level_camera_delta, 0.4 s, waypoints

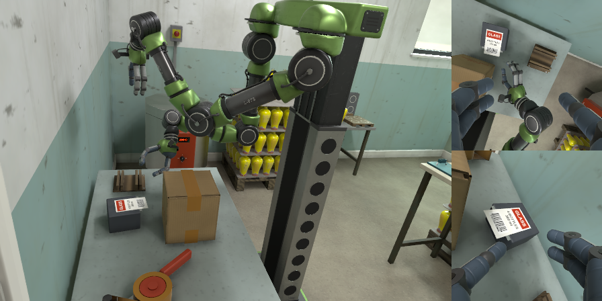R -241 609 1108, -49 47 -74, -78 -62 12, 50, tips 0 -34 145, 12 33 146, -12 33 146. L -300 292 1131, -8 100 6, -50 -9 86, 80, tips 0 49 146, 12 -48 147, -12 -48 147. Base. Camera 785, 5 41 91, 99 -11 0

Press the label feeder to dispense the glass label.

R524540483496471529501t500500500i500500500m500500500 L500500500500500500499t500500500i500499500m500499500 B500500500
